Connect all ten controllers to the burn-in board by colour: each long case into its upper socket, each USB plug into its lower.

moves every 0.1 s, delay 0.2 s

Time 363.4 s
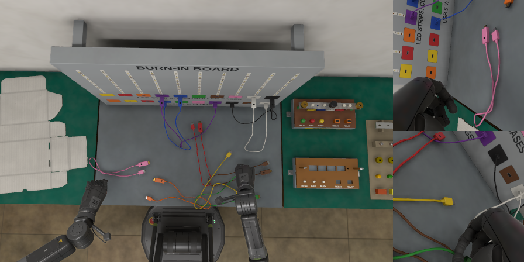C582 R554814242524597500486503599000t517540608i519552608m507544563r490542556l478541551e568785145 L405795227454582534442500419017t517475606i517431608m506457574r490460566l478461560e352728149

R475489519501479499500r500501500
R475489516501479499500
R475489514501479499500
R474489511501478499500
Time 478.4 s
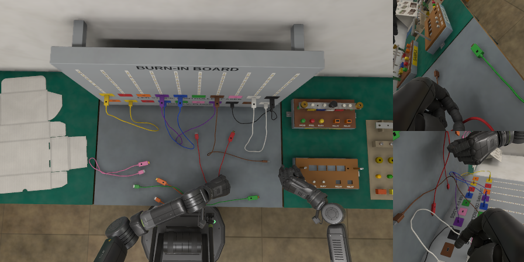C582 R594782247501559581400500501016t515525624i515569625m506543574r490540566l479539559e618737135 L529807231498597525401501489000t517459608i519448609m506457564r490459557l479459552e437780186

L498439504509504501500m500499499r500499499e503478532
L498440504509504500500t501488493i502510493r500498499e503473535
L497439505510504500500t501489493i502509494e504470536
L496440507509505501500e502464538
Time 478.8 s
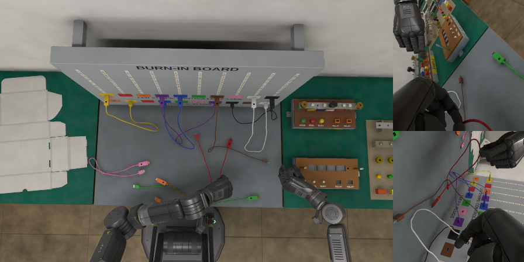C582 R594782248501559581400500501016t515525624i515569625m506543574r490540566l479539559e618737135 L528780233499592539400501495000t517459608i519448609m506455563r490458556l478458551e438771200

L495440508509505501500e502461537
L495440510509505500500e503461533
L494442511509505499500e500459531
L491443513508506499500e494456529
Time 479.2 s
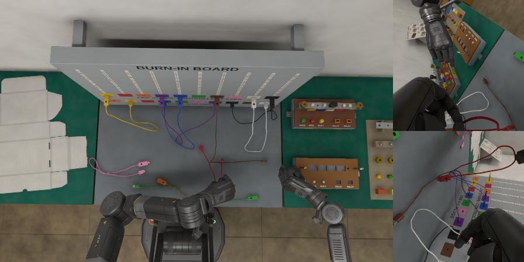C582 R594782248501559581400500501016t515525624i515569625m506543574r490540566l479539559e618737135 L527760236500587549400500501000t517459608i519448609m507455563r490457556l478458551e438760211

L483445516507506500500
L472454519506506500500
L460469522505506499500e458474511
L450482524504506499500
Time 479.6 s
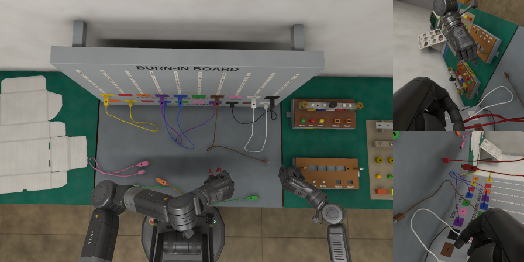C582 R594782248501559581400500501016t515525624i515569625m506543574r490540566l479539559e618737135 L523738241505581558400500508000t517459608i519448609m507455563r490457556l478458551e435744223

L444492524502506500500i502510493
L443499523500506500500
L443501523499506500500
L444501523499506500500
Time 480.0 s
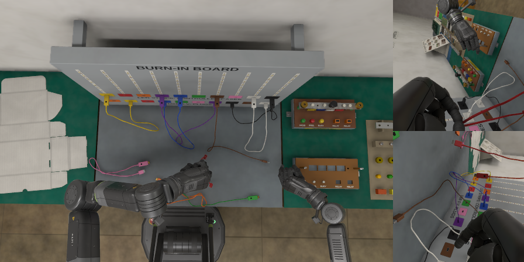C582 R594782248501559581400500501016t515525624i515569625m506543574r490540566l479539559e618737135 L504731251510579561401500517000t518459608i519448609m507455563r490457556l478458551e417738224

L444501523498506501500
L444501523496505501500
L444501523495505502500
L443501523494505502500
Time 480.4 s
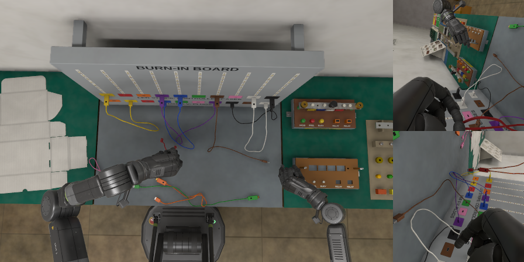C582 R594782248501559581400500501016t515525624i515569625m506543574r490540566l479539559e618738135 L482732259515580558403500525000t518459608i520448609m507455563r490457556l478458551e398739217

L443501523493506502500
L444500523493505502500
L444500524493505503500
L444500524493505503500
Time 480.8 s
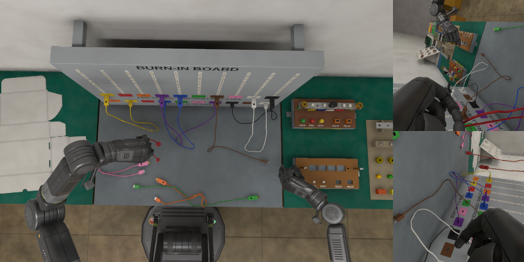C582 R594782248501559581400500501016t515525624i515569625m506543574r490540566l479539559e618738135 L461733268518585550405501532000t518459608i520448609m507455563r490457556l478458551e387736212

L444501523493504503500
L447506521493504503500
L453515517494504504500t501488493
L475526507494503504500t502487491i502512491
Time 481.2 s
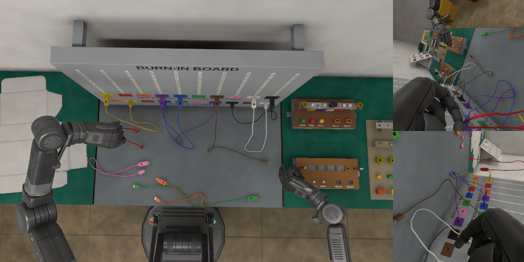C582 R594782248501559581400500501016t515525624i515569625m506543574r490540566l479539559e618738135 L439734277517590540407501538000t518459608i520448609m507455563r490457556l478458551e383731211

L506535494495503503500t502485490i502514490
L531538484496502502500t502483488i503515489
L542537479498501502500t502487492i503512492
L544535478t501490493i502509493
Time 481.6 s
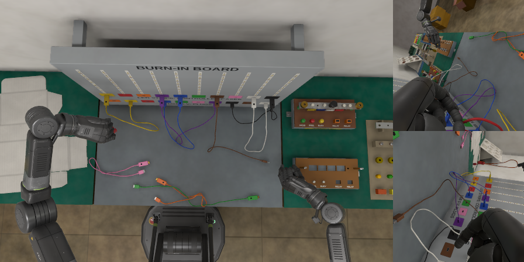C582 R594782248501559581400500501016t515525624i515569625m506543574r490540566l479539559e618738135 L433745278516593532409501542000t518459608i519448609m507455563r490457556l478458551e384731212

L544535477
L544534478i502510494
L544533478
L544534478
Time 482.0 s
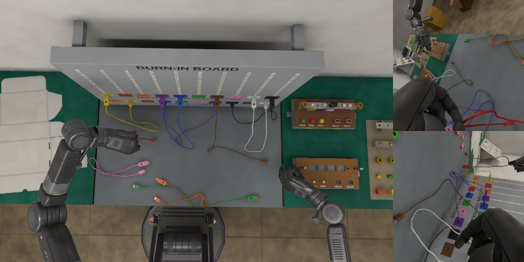C582 R594782248501559581400500501016t515525624i515569625m506543574r490540566l479539559e618738135 L450759270514594531409499542000t517459608i519448609m507455563r490457556l478458551e386741209

L544534477
L543534478
L543536478500501499500
L541537479
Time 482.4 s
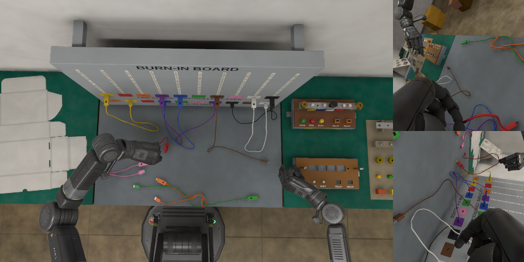C582 R594782248501559581400500501016t515525624i515569625m506543574r490540566l479539559e618738135 L468773261514594531409500542000t518459608i520448609m507455563r490457556l478458551e392750207

L540539479
L539540480
L538540481t501488493i501510493
L537540481t502486491i502512491
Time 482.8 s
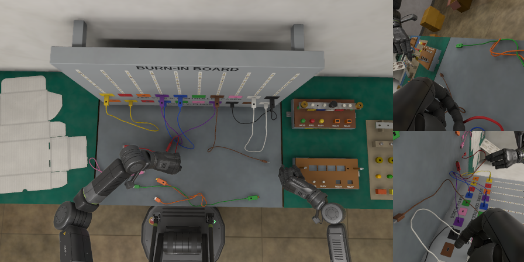C582 R594782248501559581400500501016t515525624i515569625m506543574r490540566l479539559e618738135 L485788253515594531410500543000t518459608i520448609m507455563r490457556l478458551e400759204

L537541480t502485490i502514490
L535539482t502483488i502515489
L531535484t502482487i503517487
L525529487t503480485i504518486
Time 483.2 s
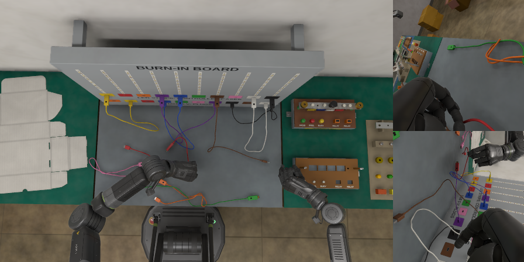C582 R594782248501559581400500501016t515525624i515569625m506543574r490540566l479539559e618737135 L500804246515594531410500543000t518459608i519448609m507455563r490457556l478458551e409767201

L519524490
L512515493t502484489i503515489
L506507497t501488493i502511493m500499499r500499499l500499499
L501501499t501490494i502509494r500500499
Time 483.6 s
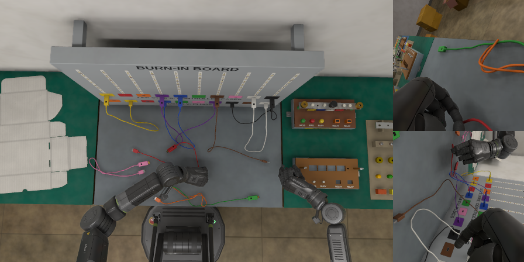C582 R594782248501559581400500501016t515525624i515569625m506543574r490540566l479539559e618737135 L510815241515594531410500543000t517459608i519448609m507455563r490457556l478458551e417772197

Lt501490493
Ll500501500
Lm500500501r500500501
hold
L502498497
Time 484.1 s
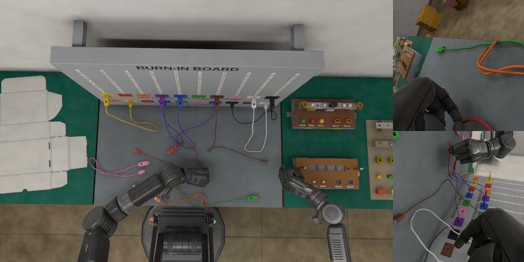C582 R594782248501559581400500501016t515525624i515569625m506543574r490540566l479539559e618737135 L511816241515594531410500543000t517459608i519448609m507454562r490457555l478458550e419773197

L508496490500501500500
L515494482500502500500
L520493476500503500500
L525493471500504500500
L530493464500506500500
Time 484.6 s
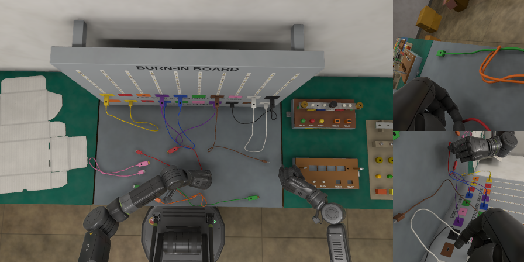C582 R594782248501559581400500501016t515525624i515569625m506543574r490540566l479539559e618737135 L514815237515594531410500544000t517459608i519448609m507454563r490457556l478458550e420773196

L533494461500507500500
L534495461500507500500
L533499465500507500500
L529503473500505500500
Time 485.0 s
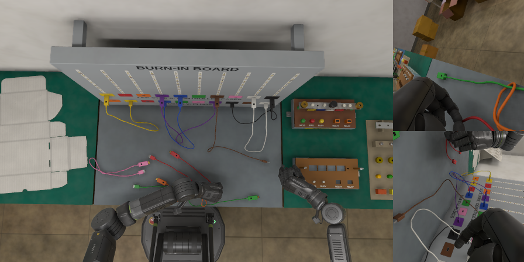C582 R594782248501559581400500501016t515525624i515569625m506543574r490540566l479539559e618737135 L525813225517594530414500550000t517459608i519448609m507454563r490457556l478458550e427775195

L519507487499504500500
L506509503
L497508511500502499500
L496504509
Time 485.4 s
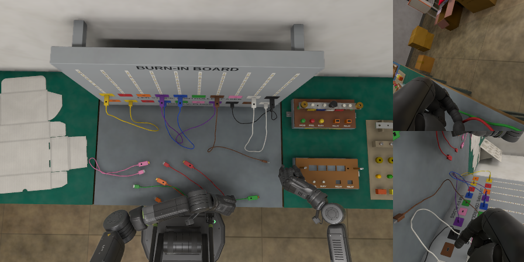C582 R594782247501559581400500501016t515525624i515569625m506543574r490540566l479539559e618737135 L537814214519594528418500557000t517459608i519448609m507454563r490457556l478458550e436776193

L498501504
hold
hold
hold
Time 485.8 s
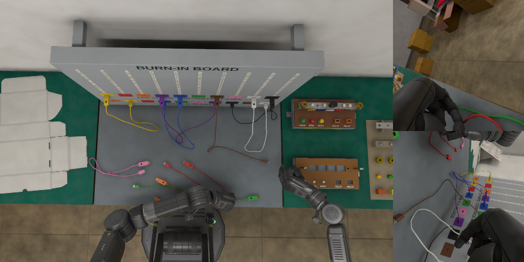C582 R594782248501559581400500501016t515525624i515569625m506543574r490540566l479539559e618737135 L536816216520594528419500558000t517459608i519448609m507454563r490457556l478458550e436776194

hold
Lt501492494i501507494m500501501l501500501
Lt500501497i500498497m500500503r500500503l501501503
L499499500t500511499i499487499m500503507r500504506l501502507
Lt500514499i498484500m500501506r500503508l500502505
Lt500513501i498486501
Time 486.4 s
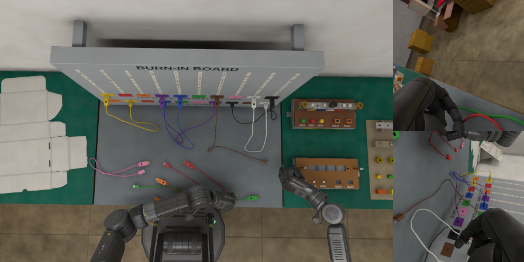C582 R594782248501559581400500501016t515525624i515569625m506543574r490540566l479539559e618737135 L537816217520594528419500558000t517460606i519446607m507455565r490457558l478459552e436776194

Lt500507501m500500506r500500504l500500502
Li500498500l501500502
Lt500501500
L498499501l501500502
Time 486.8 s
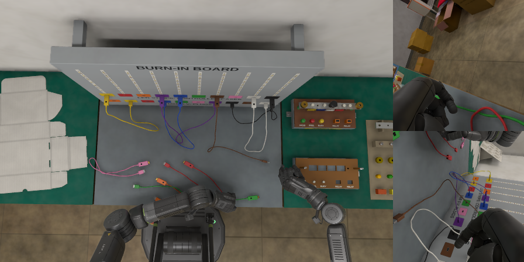C582 R594782248501559581400500501016t515525624i515569625m506543574r490540566l479539559e618737135 L537816216520594528419500558016t517474607i517431608m507457573r490460565l478461557e436776194

L495499503
L492494505500499500500
L489485507500498500500
L485480509501495499500
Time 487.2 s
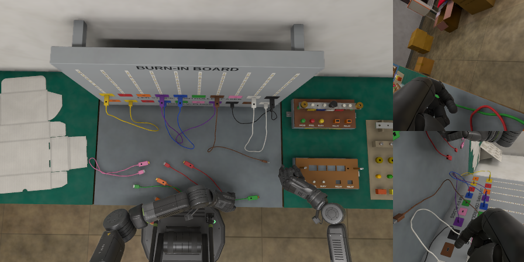C582 R594782248501559581400500501016t515525624i515569625m506543574r490540566l479539559e618737135 L536816217520594528419500558016t517475606i517430608m507457575r490460566l479461560e436776194

L479481512503491498500
L474487514504486498500
L471492515505483497500
L472497515506481497500
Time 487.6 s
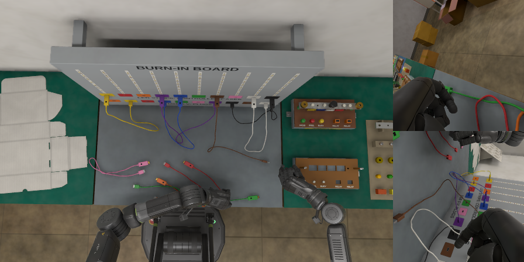C582 R594782248501559581400500501016t515525624i515569625m506543574r490540566l479539559e618737135 L529809221519593532414500551016t517475606i517430608m507457575r490460566l479461560e430775195

L473499514507481498500
L475500513507481498500
L477500512507481498500
L478500512507480499500
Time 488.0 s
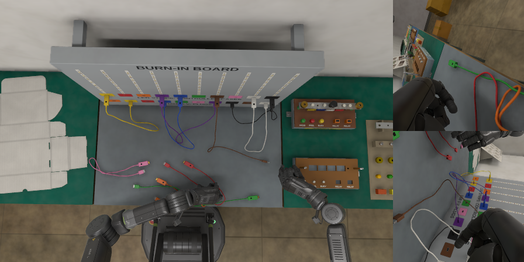C582 R594782247501559581400500501016t515525624i515569625m506543574r490540566l479539559e618737135 L517808228511589545403500524016t517475606i517430608m507457575r490460566l479461560e419779186

L479500512507480500500
L479500511507481500500
L480500511507481500500
L480500510507481501500
